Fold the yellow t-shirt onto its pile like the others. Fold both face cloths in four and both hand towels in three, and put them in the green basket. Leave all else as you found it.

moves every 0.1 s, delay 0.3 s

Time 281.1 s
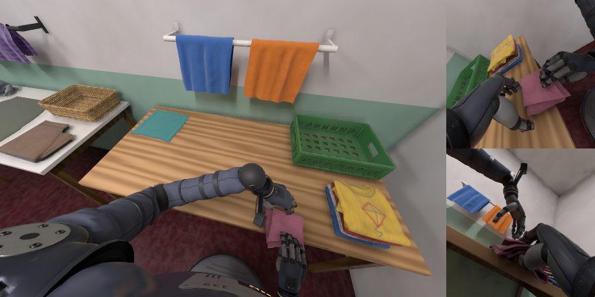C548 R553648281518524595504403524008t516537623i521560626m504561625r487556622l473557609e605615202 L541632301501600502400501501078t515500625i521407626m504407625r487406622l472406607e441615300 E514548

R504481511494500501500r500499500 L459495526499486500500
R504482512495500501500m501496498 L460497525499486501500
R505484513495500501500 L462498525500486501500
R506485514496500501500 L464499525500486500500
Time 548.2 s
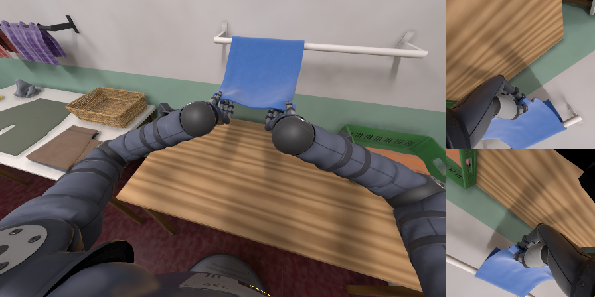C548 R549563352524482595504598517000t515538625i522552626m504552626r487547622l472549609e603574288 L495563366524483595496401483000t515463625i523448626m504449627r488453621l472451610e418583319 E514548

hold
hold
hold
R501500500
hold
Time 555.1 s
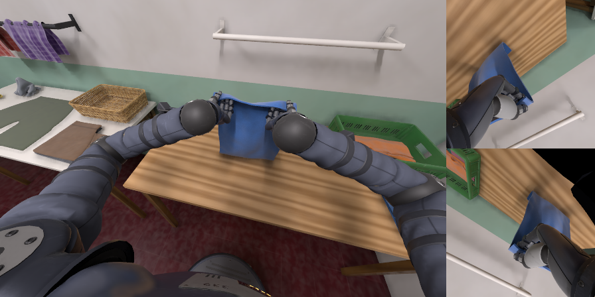C548 R548563352524482595505598517000t515538625i522552626m503552626r488546621l472549609e603574287 L495563366524483596497402483000t515463625i523448626m504449627r488453621l472451610e416577320 E514548

Le491467502
Le493467501
Le494467501
Le496472500
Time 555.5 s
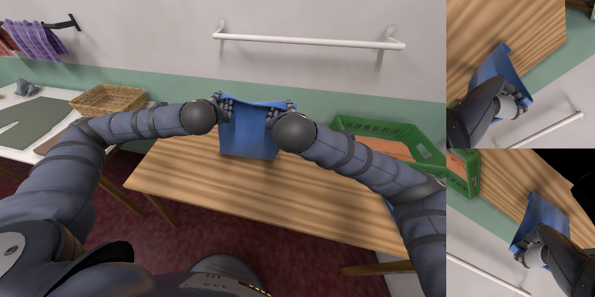C548 R548563352524482595505598517000t515538625i522552626m503552626r488546621l472549609e603574287 L495563366524483596497402483000t515463625i523448626m504449627r488453621l472451610e411563322 E514548

hold
hold
hold
hold
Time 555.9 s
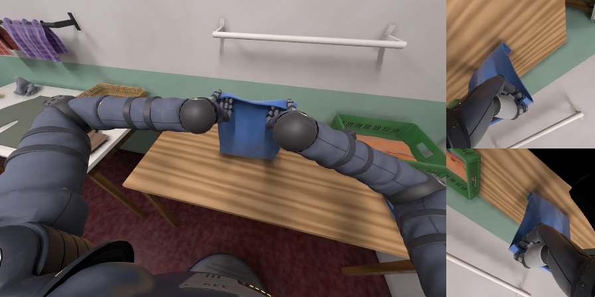C548 R548562352524482595504598517000t515538625i522552626m503552626r488546621l472549609e602574288 L495562366524483596497402483000t515463625i523448626m504449627r488453621l472451610e409551322 E514548

hold
hold
hold
hold
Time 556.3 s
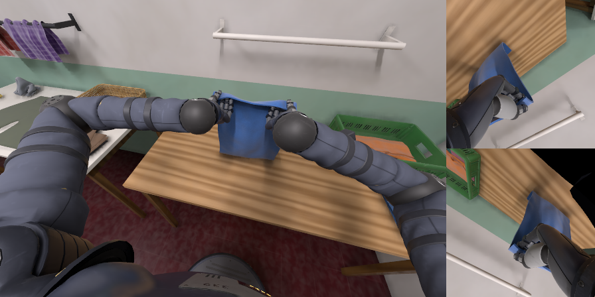C548 R549562352524482595505598517000t515538625i522552626m503552626r488546621l472549609e602574288 L495562366524483596497401483000t515463625i523448626m504449627r488453621l472451610e409551322 E514548

hold
Re505487500
Re510473500
Re511468500
Re509467500
Re506465500
Re505464499
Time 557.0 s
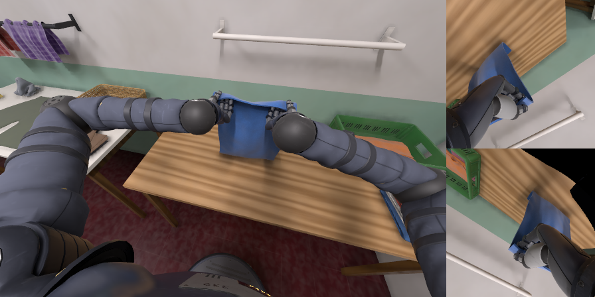C548 R548563352524482595505598517000t515538625i522552626m503552626r488546621l472549609e606565288 L495563366524483596497401483000t515463625i523448626m504449627r488453621l472451610e409552322 E514548

Re504464498 Le500499501
Re502473498
hold
hold
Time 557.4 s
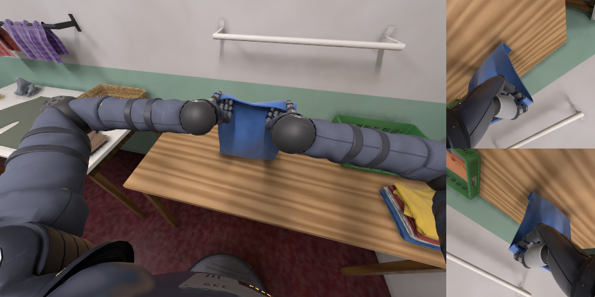C548 R548563352524482595505598517000t515538625i522552626m503552626r488546621l472549609e608550287 L495563366524483596497401483000t515463625i523448626m504449627r488453621l472451610e409552322 E514548

hold
hold
hold
hold
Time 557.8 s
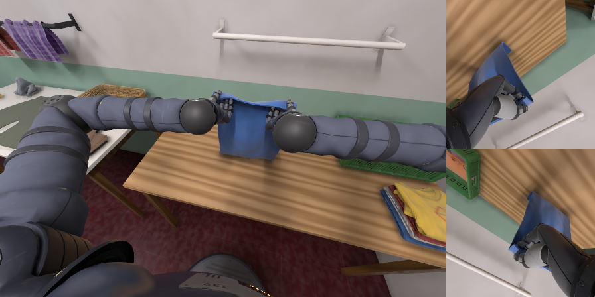C548 R548563352524483595504598517000t515538625i522552626m503552626r488546621l472549609e608546287 L495563366524483596497401483000t515463625i523448626m504449627r488453621l472451610e409551322 E514548

hold
hold
hold
hold
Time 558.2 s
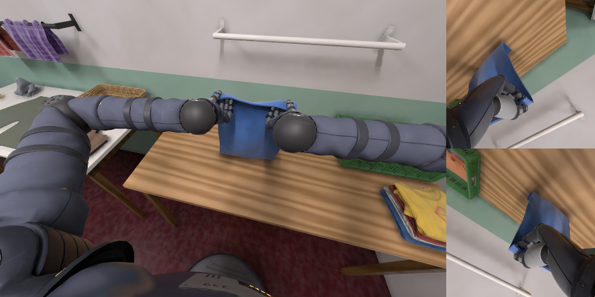C548 R548563352524483596504598517000t515538625i522552626m503552626r488546621l472549609e608546287 L495563366524483596497401483000t515463625i523448626m504449627r488453621l472451610e409551322 E514548

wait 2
R500503495498500501500 L499503495497500501500
R499507490494500501500 L498507489494500501500
R498510485491500502500 L497510483492499502500
R497513481489499503500 L496513480489499503500
R497514480488499504500 L496514479488499503500
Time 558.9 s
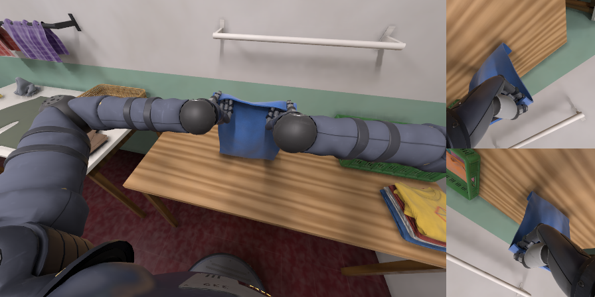C548 R548564351524485596504599514000t515538625i522552626m503552626r488546621l472549609e608547287 L495564364524486596497401486000t515463625i523448626m504449627r488453621l472451610e409551321 E514548

R498514481488500504500 L496514479487499503500t501482494
R497513481487500503500 L496513479487500503500
R497513481487499503500 L496512480488499503500
R497512482488499503500 L496512481488499503500
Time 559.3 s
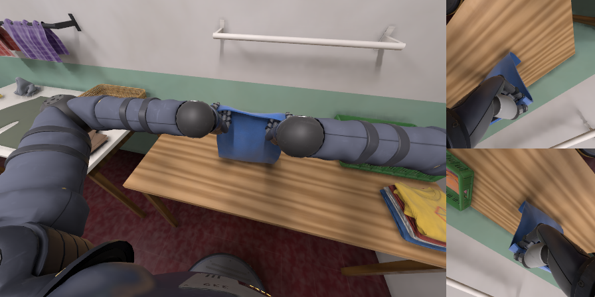C548 R547570343523503597499600497000t515538625i522552626m503552626r488546621l472549609e609548286 L493570356523503597501400503000t515463625i523448626m504449627r488453621l472451610e410551322 E514548

R497511483488500503500 L496511482487500503500
R497511483487500503500e501495499 L496511483487500503500
R497511483487500503500e502490498 L496511484488499503500
R497510484488500503500e502492498 L497510484488499503500
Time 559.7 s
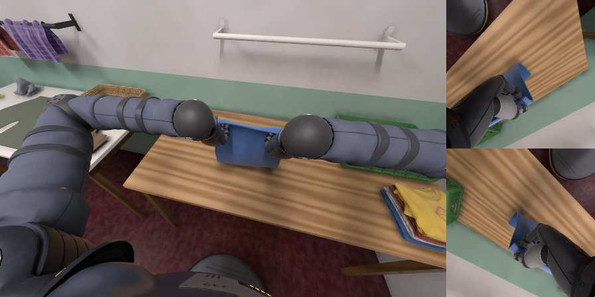C548 R546577334522522595495597478000t515538625i522552626m503552626r488546621l472549609e610550286 L492577346522523595505403522000t515463625i523448626m504449627r488453621l472451610e411551323 E514548

R497510484487500504500e500500499 L497510484487500503500
R498509485487500504500 L497510485487500503500
R497509485487500503500 L496510485487500503500
R497509485488500503500 L496509485487500503500
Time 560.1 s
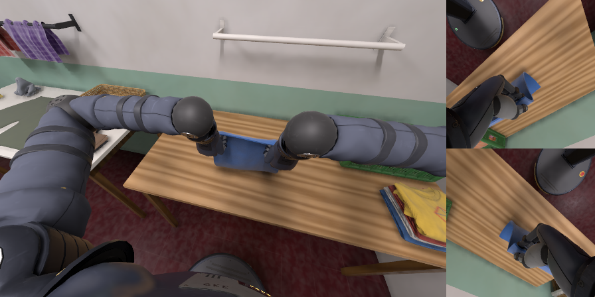C548 R545582326520541589491591460000t515538625i522552626m503552626r488546621l472549609e610547286 L490582339520541589509409540000t515463625i523448626m504449627r488453621l472451610e412552323 E514548

R497509484488500503500 L496509485488500503500
R497509484487501503500 L497509485488500503500
R497509484487501503500 L497509484487500503500e500498500
R497509484488500503500 L496509484487500503500e498491500
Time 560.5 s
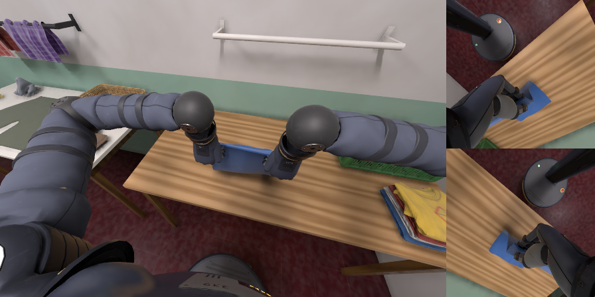C548 R543587319518558579487581443000t515538625i522552626m503552626r488546621l472549609e611550285 L488587332518559579513419557000t515463625i523448626m504449627r488453621l472451610e412553323 E514548

R497509484488500503500 L496509484488500503500e499494500
R496509484487500503500 L496508484488500503500
R496509484487500503500 L496509484487500503500
R496509484488500503500 L496509484487500503500
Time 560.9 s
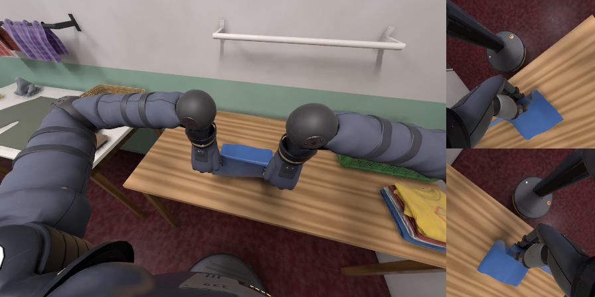C548 R542592311515573566484568429000t515538625i522552626m503552626r488546621l472549609e610552285 L487592324515573566517432572000t515462625i523448626m504449627r488453621l472451610e412551323 E514548

R496509483488500503500 L496509483487500503500
R496508482487500504500 L496508482487500503500
R496507481487500504500 L496508481488500503500
R496507480488500503500 L496507480489500503500
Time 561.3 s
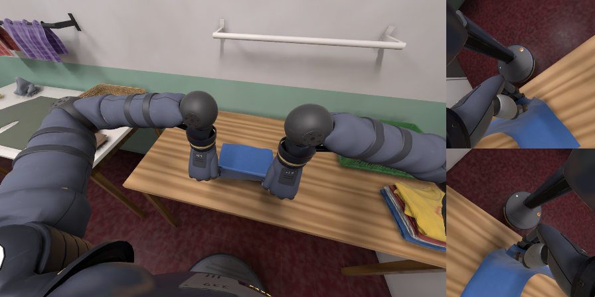C548 R540596303512585551481552417000t515538625i522552626m503552626r488546621l472549609e610556285 L485596316512585551519448583000t515462625i523448626m504449627r488453621l472451610e412554323 E514548

R495507479489500502500 L495507479489500503500
R495507478490500502500 L494507478489500503500
R495506478491500502500 L494506478490500503500
R496504482492500502500 L495504482493500502500
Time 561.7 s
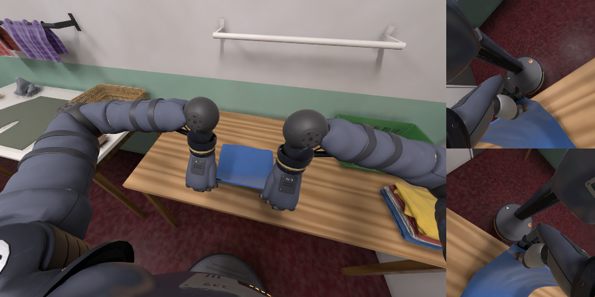C548 R538600294508594534479535409000t515539625i522552626m503552626r488546621l472549609e610561285 L483600307508594534521465591000t515462625i523448626m504449627r488453621l472451610e412558323 E514548

R497503487495500502500e501502498 L497502488495500501500
R498502494498500501500 L498501494
R500500498499500500500
hold
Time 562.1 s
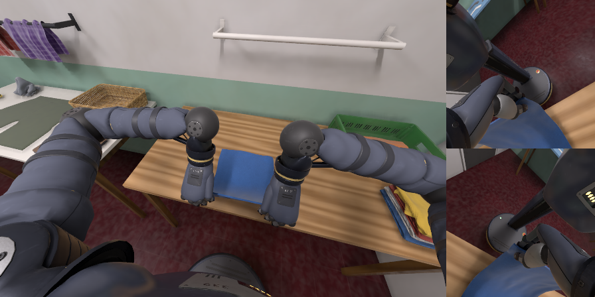C548 R536602285505598522478522405000t515539625i522552626m503552626r488546621l472549609e610564284 L481602298505597522522478595000t515462625i523447626m504449627r488453621l472451610e412560322 E514548

hold
hold
hold
L501500500
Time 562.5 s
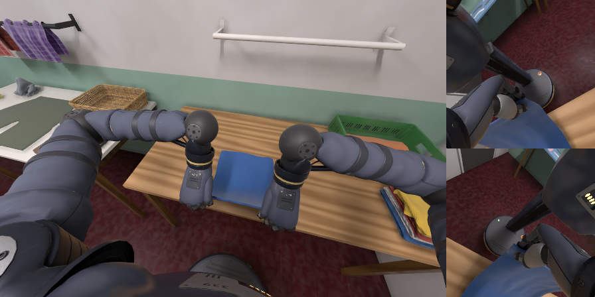C548 R536603284505598520478521405000t515539625i522552626m503552626r488546621l472549609e610564284 L481603297505598520522479595000t515462625i523447626m504449627r488453621l472451610e412561322 E514548

L501501500
R500500500
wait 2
R499500497 L499500497499500500500
R498500494499500500500 L499499494
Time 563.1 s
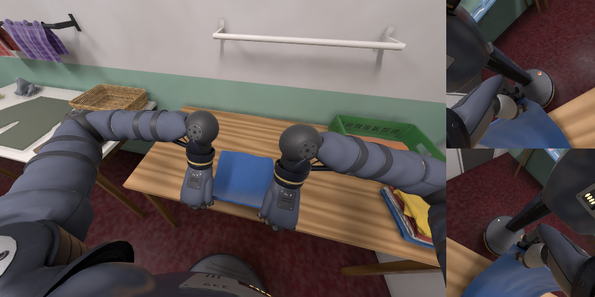C548 R536603284505598520478521405000t515539624i522552626m503552626r488546621l472549609e610564284 L481603297505598520522479595000t515462625i523447626m504449627r488453621l472451610e412561322 E514548

R498500490498500501500 L498499491498499501500
R497500488498500501500 L497500489
R497500487498500501500 L497500488498500500500
R497500487498500501500 L497499489497500500500
R498499490498500500500 L498500492
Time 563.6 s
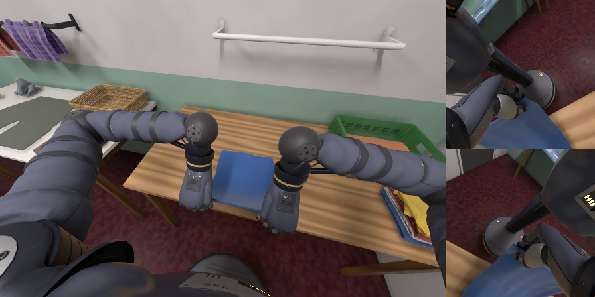C548 R535603281504598518478519404000t515539624i522552626m503552626r488546621l472549609e610565284 L480603294504598518522481596000t515462625i523447626m504449627r488453621l472451610e412562322 E514548

R498499494 L499500494499500501500
R499500497
hold
hold
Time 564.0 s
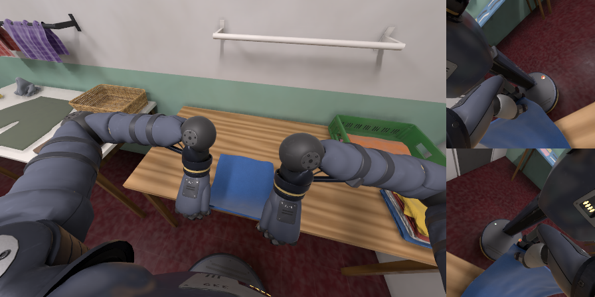C548 R534603276504599516478516404000t515539624i522552626m503552626r488545621l472549609e610566285 L479603289504599516522484596000t515462625i523447626m504449627r488453621l472451610e412562322 E514548

hold
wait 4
R501504502 L500504501
R502509504 L501509503
R502513506 L502513505500500499500
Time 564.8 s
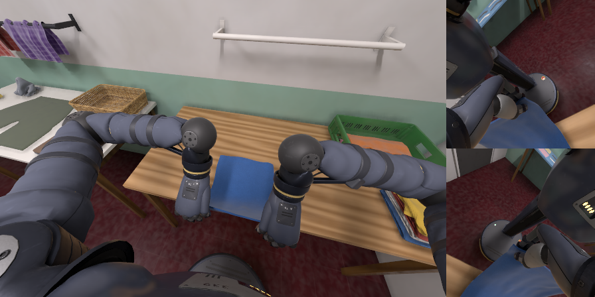C548 R534603275504599516478516404000t515539624i522552626m503552626r488545621l472549609e610566284 L479603289503599515522484596000t515462625i523447626m504449627r488453621l472451610e412562322 E514548

R503516508 L502517507501500499500
R504518509501501500500 L502519507
R504519508 L503518507e499505499
R503519508 L503519507
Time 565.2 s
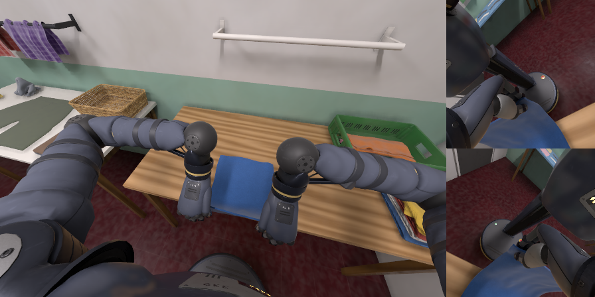C548 R535608278504599515478516404000t515539624i522552626m503552626r488545621l472549609e610569283 L480609291504599516522484596000t515462625i523447626m504449627r488453621l472451610e411565321 E514548

R503519507 L503519508
R503518508 L503518508
R503517509 L503517508
R504516510498500501500 L503516511499500500500
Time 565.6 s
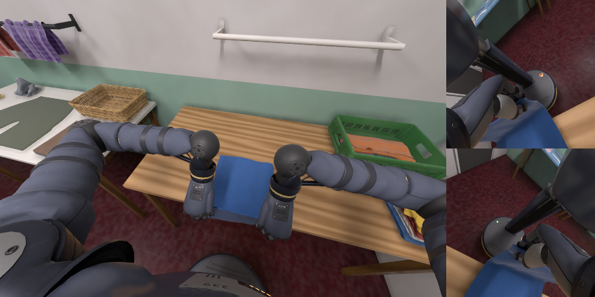C548 R536617282504599516478517404000t515539624i522552626m503552626r488545621l472549609e611573281 L481617294504599516522483596000t515462625i523447626m504449627r488453621l472451610e412569321 E514548

R505515513497500501500 L504515513497500501500
R506514515496500501500 L504514515496500501500
R506513516496500501500 L505513517496500501500
R505512517495500502500 L505512517495500501500
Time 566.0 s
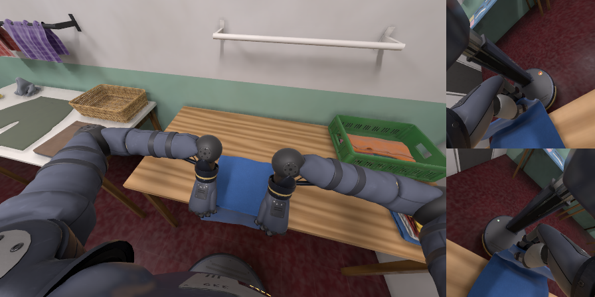C548 R538625287503599514477514404000t515539624i522552626m503552626r488545621l472549609e611576279 L483625299503599514522486597000t515462625i523447626m504449627r488453621l472451610e413572320 E514548

R505511517494500502500e495501504 L504512517494500501500
R505511517494500501500 L505512517494500501500
R506511517494500501500 L505511517494500502500
R506512517493500502500 L505511517493500502500
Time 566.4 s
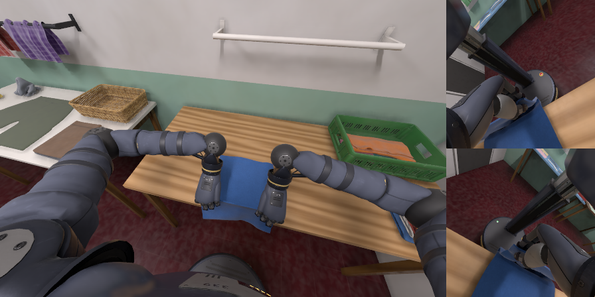C548 R540630294501600505477505403000t515539624i522552626m503552626r488546621l472549609e610578280 L485630307502600506522494597000t515462625i523447626m504449627r488453621l472451610e416575321 E514548

R505512517493500502500 L505512517493500502500
R505512517493500502500 L504513517493500502500
R505513517493500502500 L504513517493500502500
R504514516493500502500 L505513516493500502500
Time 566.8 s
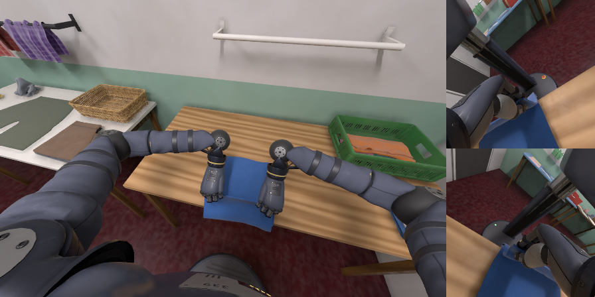C548 R542636301499600494477494403000t514539624i522552626m503552626r488546621l472549609e606581282 L487636314499600495522506597000t515462625i523447626m504449627r488453621l472451610e422578322 E514548

R504513515494500502500e486500511 L504513514494500501500
R503510511496500501500e490495510 L503511511496500501500
R502507507498500500500e493495507 L501507507498500501500
L500503503
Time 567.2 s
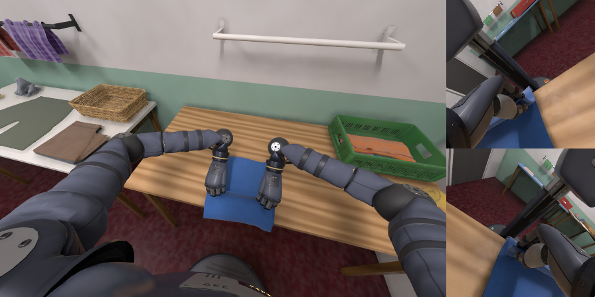C548 R544642308495598483478482404000t514539624i522552626m503552626r488546621l472549609e600582286 L488641320497599483521517596000t515462625i523447626m504449627r488453621l472451610e429582323 E514548

R500500500500500500500 L500501501500500500500
R500500500
hold
hold
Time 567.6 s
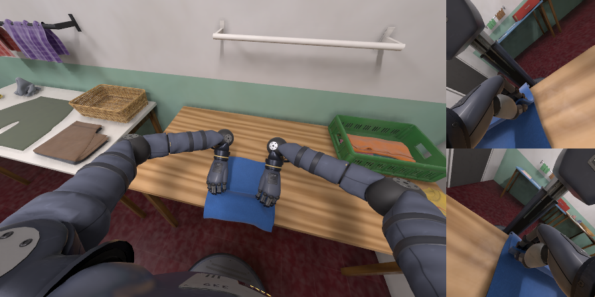C548 R544644310495598481478480404000t514539624i522552626m503552626r488546621l472549609e598581288 L489644322496598481521519596000t515462625i523447626m504449627r488453621l472451610e432583323 E514548

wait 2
R500501500 L500502501
R501503501 L501503503
R501504502500499500500 L501504504500501500500
R500504501m501494497l500501500 L501504504t502484494m501507496
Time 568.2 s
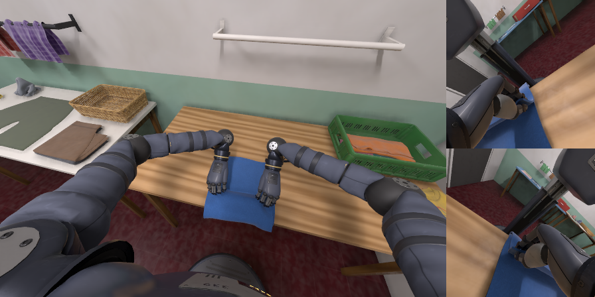C548 R544644310495598481478481404000t514539624i522552626m503552626r488546621l472549609e598582288 L489644323496598481521519596000t515462625i523447626m504449627r488453621l472451610e432583323 E514548

Rt502508497i499495498m501500498r499506501l498506501 Lt501491496i498506497m500501497r499494501l499495501
Rt501494500i500511501m500511500r499514501l498516502 Lt500505499i499489501m500487500r499482502l498487501
R501500500t500484500i499517500m500518500r499523500l500521501 Lt500515500i499483499m500485499r500479501l498478500
Rt501482500i499518500m500517499r500517500 Lt500518501i499482500m500482500r501487499l500483500
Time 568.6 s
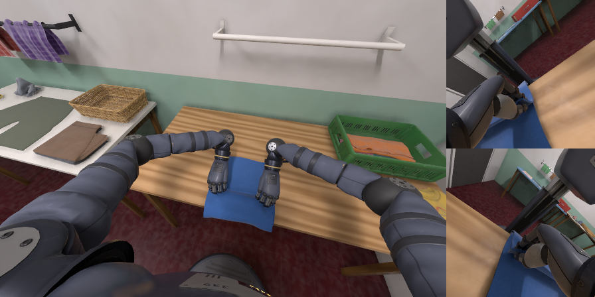C548 R544646310496598481479480404000t515539624i522553626m504553627r488547622l472550609e597582288 L489645324496598481522519596000t515462624i523447626m504448627r487451622l472450610e434583323 E514548

Rt500488500i499511499m500510499r501509499 Lt500512501i499489499m500490499r501491499l502491499
Ri500504499m500503499r501505500l501505499 Lm500495499l502495499
Lr500496500
Rr500503500
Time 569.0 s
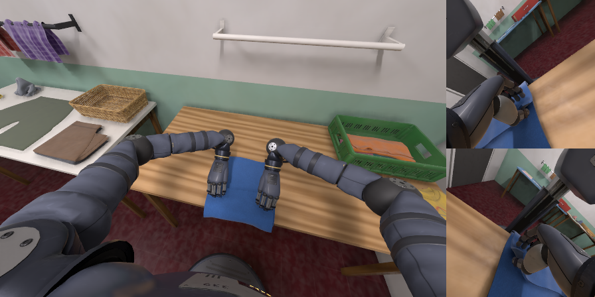C548 R545646310496598481479481404033t515523624i521571626m504571625r487568622l472571610e597582288 L489645324496598481522519596033t515477625i521429626m504429626r488432622l471429610e434583323 E514548

hold
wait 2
R501499506501501500500 L502499506501500500500
R503498513502501500500i500501500r500501500l500501500 L503498513501499500500l500499500
R505497519502501499500 L505497519502498500500e511493505
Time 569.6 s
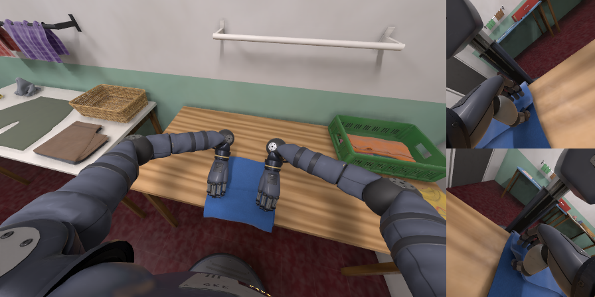C548 R545646310496598481479481404035t515522624i521571625m504572625r488572621l472574609e597582288 L489645324496598481522519596035t515478625i521428626m504428625r488428622l472426609e434583323 E514548

R506496523503502499500t500499500m500501500 L506497523503498500500t500501500i500499500m500499500r500499500
R505495523503504499500 L506496523503497499500
R504494521503506499500i500501500m500502500r500501500l500501500 L505494520503494499500m500498500r500498500l500499500
R503493518503509499500t500499500m500501500 L504493517503490500500m500499500
